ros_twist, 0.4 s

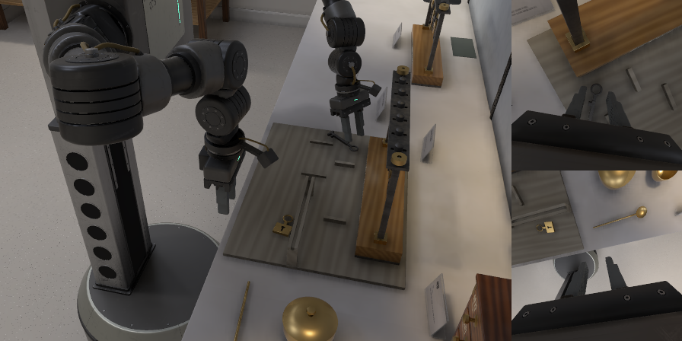R 366 -350 982, 0 0 -100, -1 -100 0, 33. L 586 189 799, 26 -22 -94, -64 -77 0, 37. Base. Camera 578 -1038 1647, -17 75 -64, 97 23 1

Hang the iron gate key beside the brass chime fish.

right_twist: {linear: {x: 0.000, y: 0.000, z: 0.000}, angular: {x: 0.00, y: 0.00, z: 0.00}}
right_gripper: {position: 0.033}
left_twist: {linear: {x: 0.012, y: -0.013, z: -0.063}, angular: {x: 0.00, y: 0.00, z: 0.02}}
left_gripper: {position: 0.037}
cmd_vel: {linear: {x: 0.000, y: 0.000}, angular: {z: 0.000}}
